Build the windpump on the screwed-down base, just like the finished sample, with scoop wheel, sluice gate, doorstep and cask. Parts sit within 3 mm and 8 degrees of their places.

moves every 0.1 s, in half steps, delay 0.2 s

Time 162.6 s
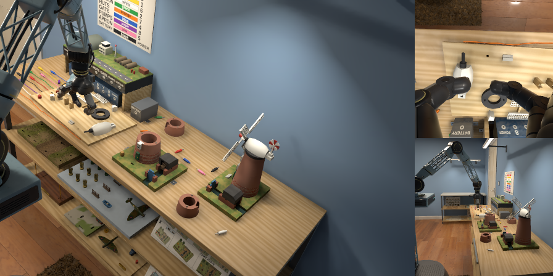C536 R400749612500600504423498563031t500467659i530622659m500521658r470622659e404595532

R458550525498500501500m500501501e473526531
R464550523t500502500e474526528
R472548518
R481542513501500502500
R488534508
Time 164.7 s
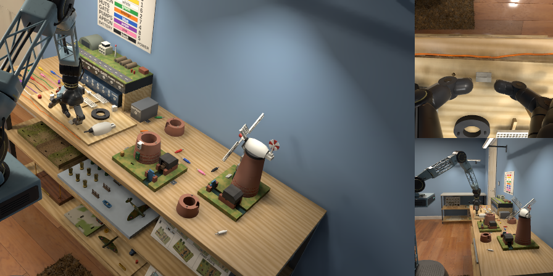C536 R386772620498600501423498564032t500471658i530625657m500526660r470624657e397614549

hold
R500502500
hold
hold
Rt500503500m500496500
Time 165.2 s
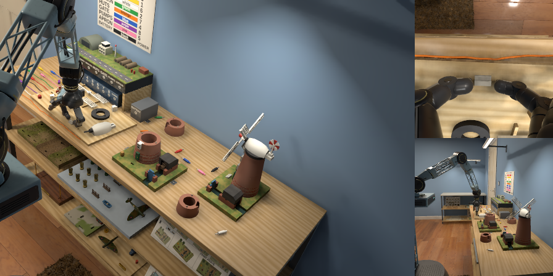C536 R386775620498600502423498564032t500471658i530625657m500526660r470624657e397616550

Rt500505500m500495500
Rm500495500
Rt500504500m500495500
Rt500503500m500495500
Rt500503500m500495500
Rt500499500m500498499
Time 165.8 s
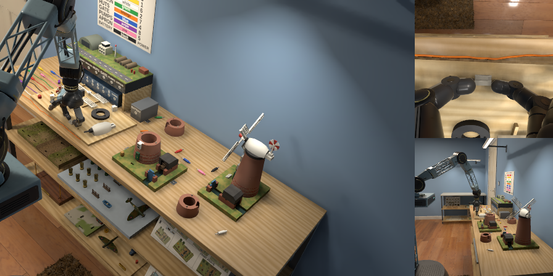C536 R386775620498600502423498564023t500475658i530625657m500521660r470624657e397616550

Rt500501498i500494505m500496497r500494505
Ri500493506r500493506
Rt500504498i500493506m500495498r500493506
Ri500492506r500492506
Ri500492506r500492506
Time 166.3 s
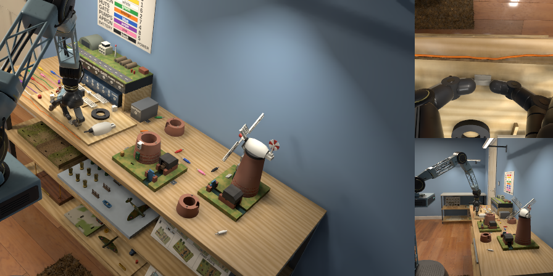C536 R386775620498600502423498564021t500475658i530621660m500519659r470620660e397616550

Ri500492506r500492506
Ri500492505r500492505
R500498500
R500492500
R502482499i500494503r500495503
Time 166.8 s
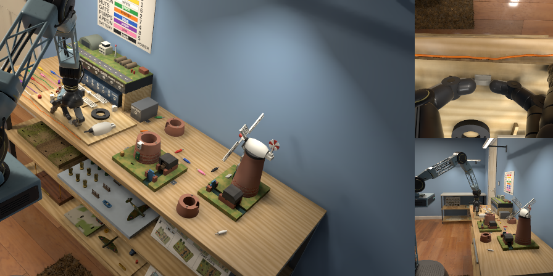C536 R386775620498600502423498564020t500475658i530610669m500519660r470610669e397615550

R500476500i500494503r500494503
R500470500
R500474500
R500478500
R499488498
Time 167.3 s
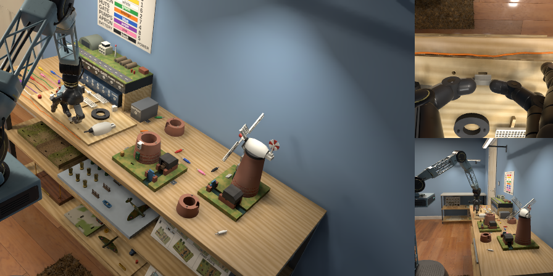C536 R386770620498600502423498564020t500476658i530601673m500519660r470601673e397612548

hold
hold
hold
R503496490
R508488480
R516476462
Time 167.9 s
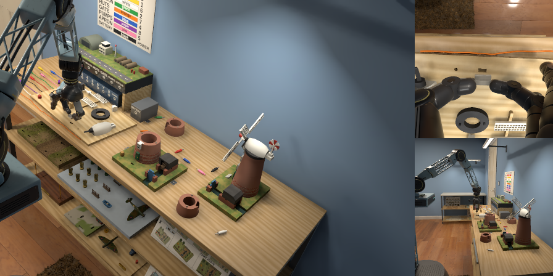C536 R386766620498600502423498564020t500476658i530601673m500519660r470600673e397610546

R525470449500498500500
R539464429
R549460417
R566458411
R575462410
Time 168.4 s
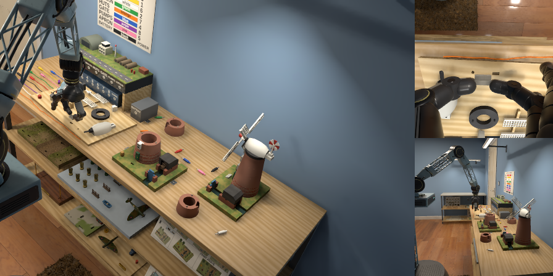C536 R391760610498600502423497564020t500476658i530601673m500519660r470600673e400601539

R586470413
R592480417498498501500
R598488423
R601498426
R604508428
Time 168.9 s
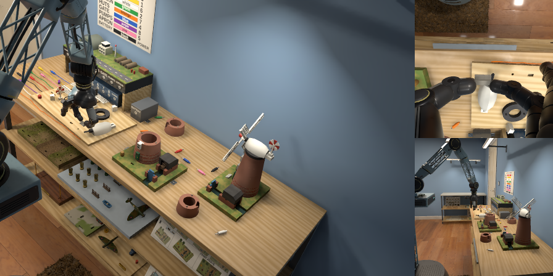C536 R411751587498600502422497563020t500476658i530601673m500519660r470600673e411588522

R606516433
R609524441
R609530447497498499500
R608538458
R604542470e556520478
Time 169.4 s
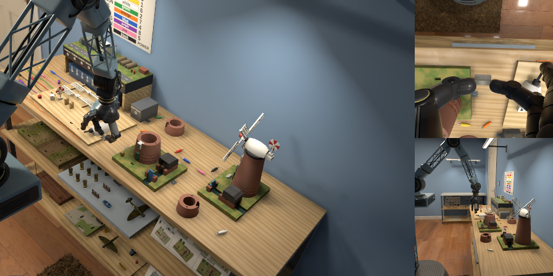C536 R438752570498600502422497563020t500476658i530601673m500519660r470600673e427587511

R592542478e549522483
R576540486e540520488
R552536492e529516492
R535530498e518510496
R517522500e505502496
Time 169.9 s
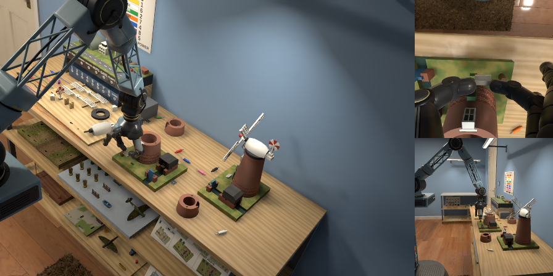C536 R462762562498600501422498562020t500476658i530601673m500519660r470600673e443595508

R507516502e499496496
R500512500e494490494
Re493488492
R498504501
hold
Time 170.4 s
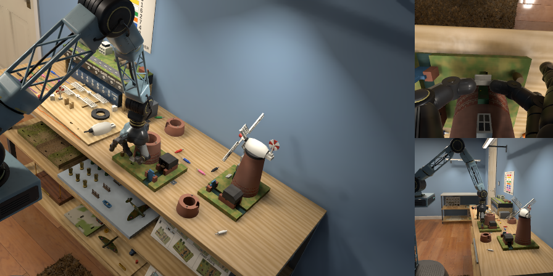C536 R467767562498600501422498562020t500476658i530601673m500519660r470600673e447600509

hold
hold
R500504500
R500506500
R500510500501500502500
R503512501
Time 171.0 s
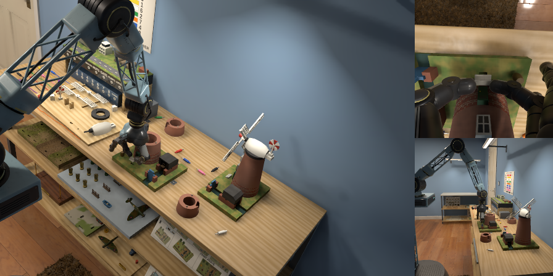C536 R467767562498600501422498562020t500476658i530601673m500519660r470600673e447600510

R503514501
R501514502
R498514501
R500512500501500502500
R500512500
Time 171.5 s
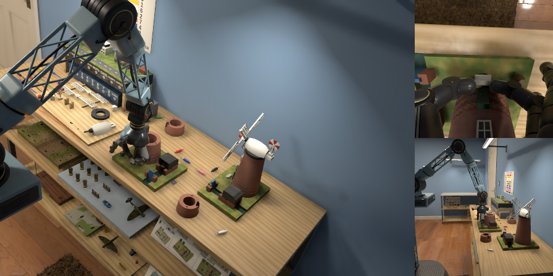C536 R467770562497600501422497562020t500476658i530601673m500519660r470600673e449602510

R500512500
R500512500
hold
R500506500
hold
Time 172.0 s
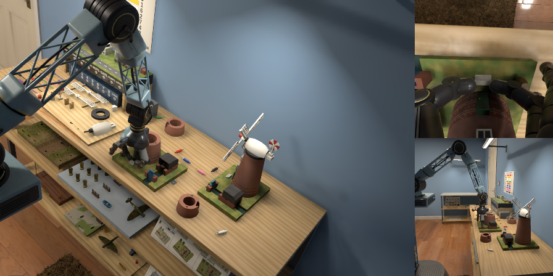C536 R467773562497600501422497562020t500476658i530601673m500519660r470600673e450604511

R500504500
hold
Rt500502499m500496498
Rt500501500m500498500
Rt500499500m500501500
hold
Rt500498500
Rm500502500
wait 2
Rt500501500
Ri500509495m500501500r500509495
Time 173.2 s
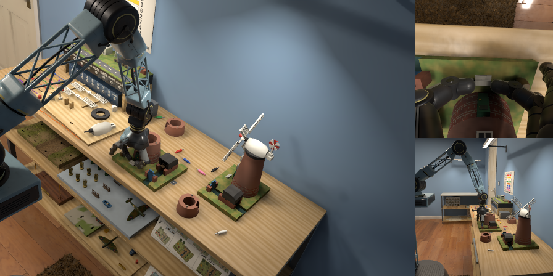C536 R467773562497600501422497562024t500474658i530601673m500521660r470600673e451604511

R500498500i500515491r500515491
R500492500i500516490r500518488
R498482501i500514490r500514490
R492468501i500510492r500510492
R485454499i500507494r500506495
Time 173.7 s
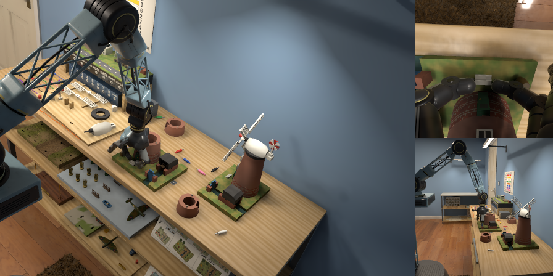C536 R467772562497600501422497562024t500475657i530613666m500522660r470613666e450604511

R475448496r500504497
R469450496i500502498
R469462496r500501499
R473476497
R485490499
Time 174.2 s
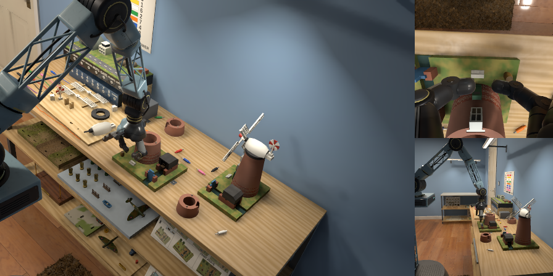C536 R463761562497600502422497562024t500475657i530624658m500522660r470625657e444595506

Rr500503497
hold
hold
Rt500498503i500499501m500503502r500503497
Rt500485513i500491507m500517513r500495504
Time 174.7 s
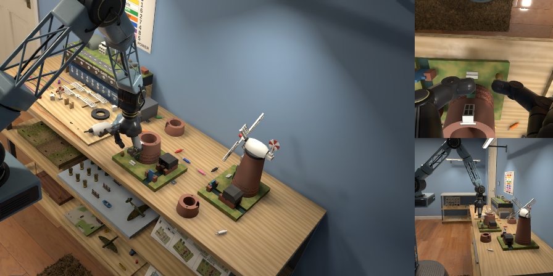C536 R459757562497600501422497562024t500475657i530624657m500522660r470621660e442592504

Rt500461521i500479515m500542520r500482512
Rt500444517i500471518m500556516r500474516
Rt500450507i500475514m500550505r500478511
Rt500465498i500484508r500489504
Rt500482496m500513497
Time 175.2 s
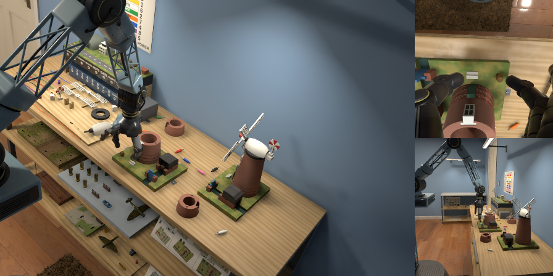C536 R459757561497600501422497562093t500443678i530606670m500560680r470603674e442592504

Rr500500499
hold
R501496502t500502499i500496500m500497500r500496500
R503488503t500506500i500492500m500493500r500493500e479478488
R508472510501502497500t500509500i500490500m500490500r500490500e474470481
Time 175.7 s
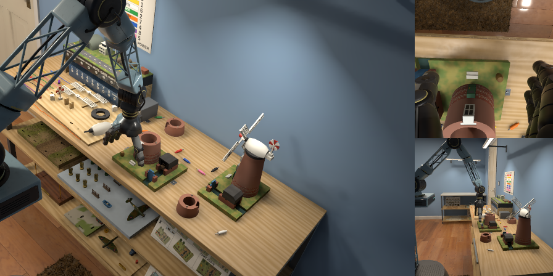C536 R459757561497600501422497562152t500408676i530591678m500590678r470591678e442592504

R511458519503504497500t500510500i500490500m500489500r500490500e474466473
R518442532503504497500t500510500i500490500m500489500r500490500
R526432544503506497500t500508500i500489500m500489500r500490500
R535428558503508497500t500507500i500495500m500496500r500491500
R542436570505508496500t500506500i500495500m500496500r500496500
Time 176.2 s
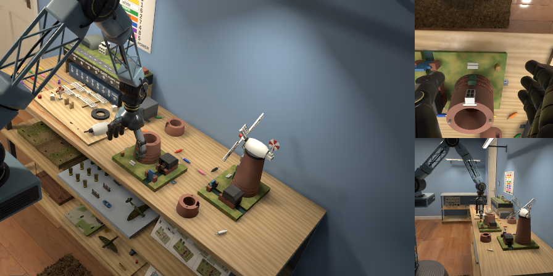C536 R461749565498600503423497563132t500420676i530577678m500576678r470577678e438587502

R550448582505508496500t500501500i500499500m500499500r500501500
R553466592504508494500t500503501i500494500m500494500r500497500
R557482597504508494500t500498499i500499500m500499500r500499500
R559496602506508494500t500502499i500499500m500499500r500498500
R564508603506508494500t500504500i500498500m500499500r500499500
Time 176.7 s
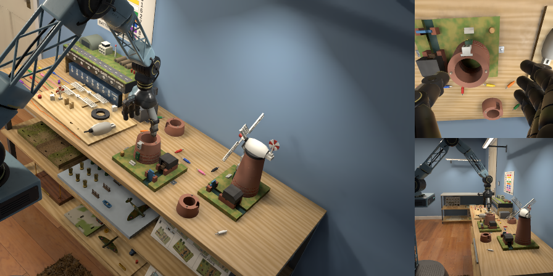C536 R473733584502600506427497569119t500426677i530569678m500569678r470570678e436587503

R561518602506508494500t500514501i500493500m500493500r500493500
R558528600506508494500t500502500i500501500m500501500r500499500
R558536600506506494500i500502500m500502500r500501500
R557546597506508492500
R556556593507508491500
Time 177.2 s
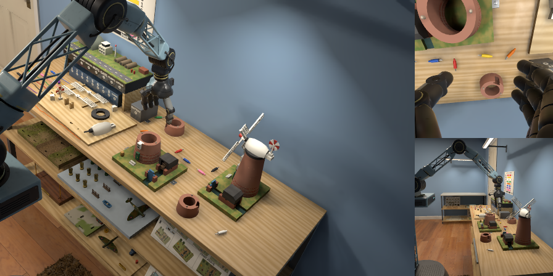C536 R488734610507599510433497574106t500434677i530564678m500564678r470565678e442602518

R548560583508506493500
R544562571506506494500
R537558557504506494500
R523554543504504494500
R514544527
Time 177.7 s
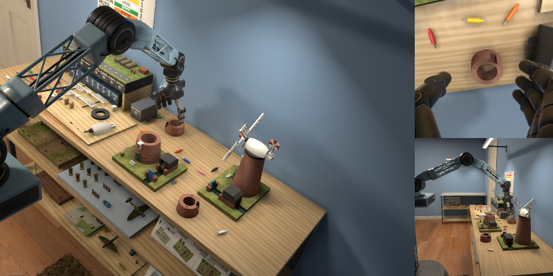C536 R501747632512598513437498578114t500430676i530567678m500567678r470568678e446626533

R509532514503502497500
R506520506
R501512502
R500506500
hold
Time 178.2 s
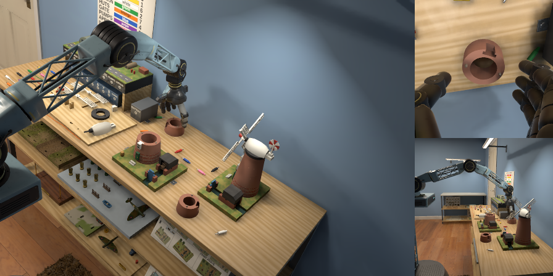C536 R505757639515598514439498579114t500430676i530567678m500567678r470568678e447637539

hold
hold
R499504498
R500510500
R500516500
R500520500
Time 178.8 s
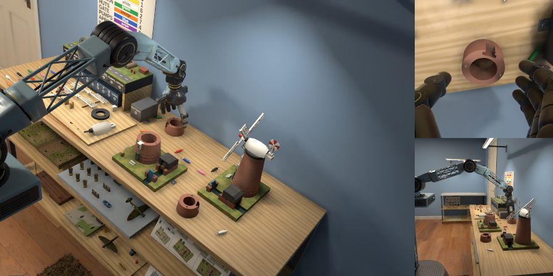C536 R505757639515598514439498579114t500430676i530567678m500567678r470568678e447637539

R500526500
R500532500
R501534502
R501532502
R501528502500498500500
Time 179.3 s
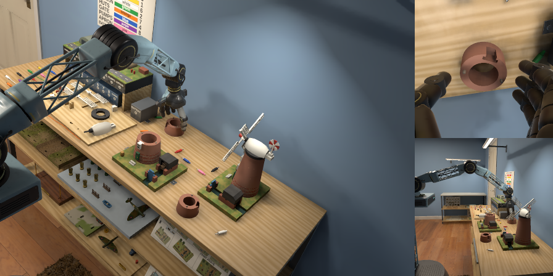C536 R505762639515598514439498579114t500430676i530567678m500567678r470568678e448641540

R500524500
R500516500498500501500
R500510500
R500508500500500500500
hold
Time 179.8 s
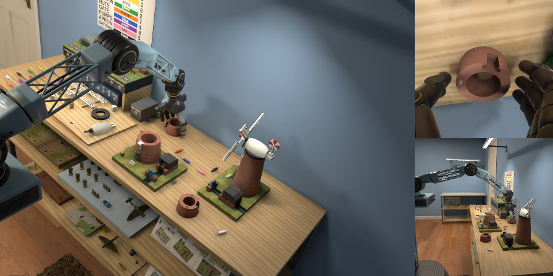C536 R505769639515598514439498579114t500430676i530567678m500567678r470568678e448645541

hold
hold
Rt500502500i500498500m500499500r500499500
Rt500506500i500495500m500495500r500496500
Rt500509500i500492500m500492500r500492500
Rt500511500i500489500m500490500r500490500
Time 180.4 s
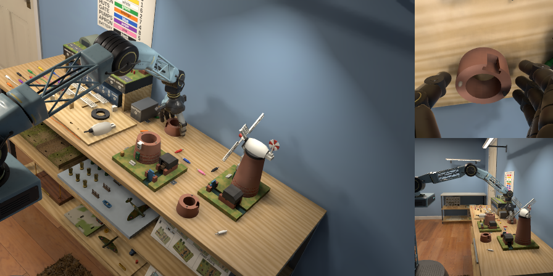C536 R505769639515598514439498579114t500430676i530567678m500567678r470568678e448646541

Ri500489500m500489500r500489500
Rt500506500i500488500m500488500r500489500
Rt500505500i500489500m500488500r500488500
Rt500494500i500495500m500501500r500495500
Ri500496500r500495500
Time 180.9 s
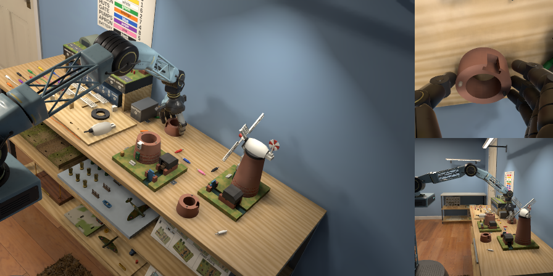C536 R505769639515598514439498579091t500441676i530553678m500555678r470554678e448646541

Rt500504500m500497500r500498500
Rt500520499i500491499m500489499r500492499
Rt500533496i500486498m500482498r500486498
Rt500532495i500485498m500481498r500486498
Rt500533495i500483498m500478498r500484498
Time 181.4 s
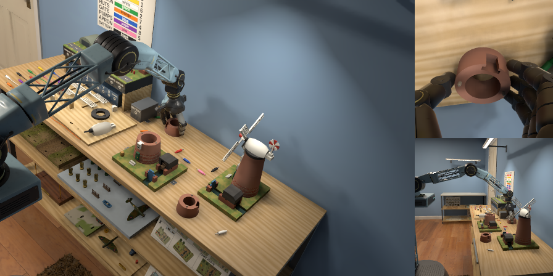C536 R505769639515598514439498579089t500441676i530545678m500553678r470546678e448646541

hold
Ri500482497
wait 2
R500498500
R500494500
R500484500
R500476500
R500468500
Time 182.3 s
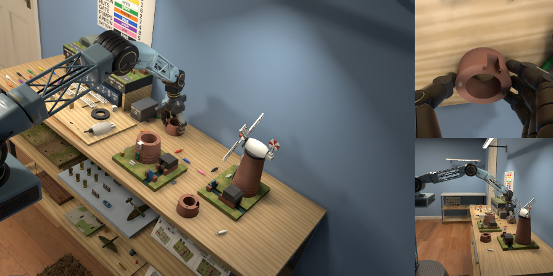C536 R505769639514598514439498579086t500443676i530544678m500553678r470544678e449646541

R500466500
R500472500
R500482500
R502490499
hold
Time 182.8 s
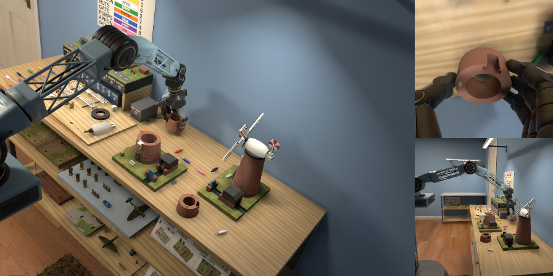C536 R505761639515598514439498579086t500443676i530544678m500553678r470544678e448641540

hold
hold
R497492497500498500500
R495480491500496500500
R493462479500492500500
R488452466500488500500
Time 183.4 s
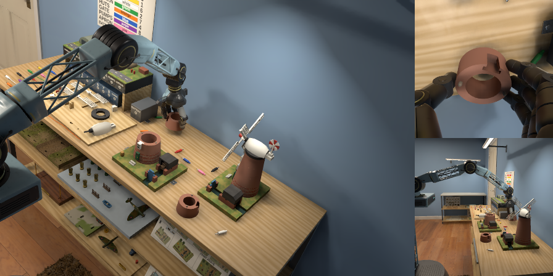C536 R505760639514598514438498579086t500443676i530544678m500553678r470544678e448640539

R481436452500484500500
R472428440501482502500
R468426426501478502500
R466432415498478501500
R462444403498476501500
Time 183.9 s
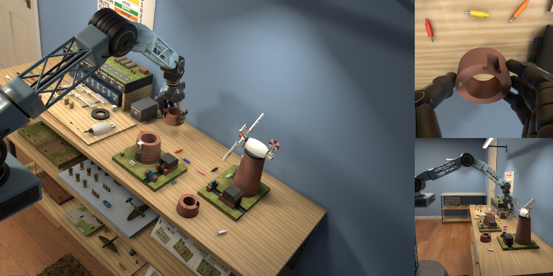C536 R501747630513598516430498571086t500443676i530544678m500553678r470544678e447622530

R456456399499476503500
R456472393499476503500
R456482393499478503500
R455494395499478503500
R459500400499480503500
